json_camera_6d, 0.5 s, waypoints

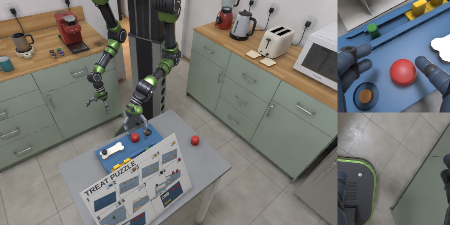R -512 -31 1556, -37 78 51, -92 -38 -9, 126, tips 0 -75 146, 12 74 147, -12 74 147. L -167 102 1129, 13 99 -7, -99 14 3, 59, tips 0 38 145, 12 -38 146, -12 -38 146. Base. Camera 1826, 4 -70 -71
{"right": {"position": [-0.512, -0.031, 1.556], "rotation": [-0.122, 0.499, -0.858, -0.921, -0.379, -0.090], "gripper": 0.126, "thumb": [0.000, -0.075, 0.146], "index": [0.012, 0.074, 0.147], "middle": [-0.012, 0.074, 0.147]}, "left": {"position": [-0.167, 0.102, 1.129], "rotation": [-0.035, -0.066, -0.997, -0.990, 0.136, 0.026], "gripper": 0.059, "thumb": [0.000, 0.038, 0.145], "index": [0.012, -0.038, 0.146], "middle": [-0.012, -0.038, 0.146]}, "base": [0.000, 0.000, 0.000]}

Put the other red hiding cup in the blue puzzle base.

{"right": {"position": [-0.512, -0.032, 1.556], "rotation": [-0.122, 0.500, -0.857, -0.921, -0.379, -0.090], "gripper": 0.126, "thumb": [0.000, -0.075, 0.146], "index": [0.012, 0.074, 0.147], "middle": [-0.012, 0.074, 0.147]}, "left": {"position": [-0.014, 0.099, 1.135], "rotation": [0.314, -0.139, -0.939, -0.771, 0.540, -0.337], "gripper": 0.060, "thumb": [0.000, 0.038, 0.145], "index": [0.012, -0.038, 0.146], "middle": [-0.012, -0.038, 0.147]}, "base": [0.000, 0.000, 0.000]}
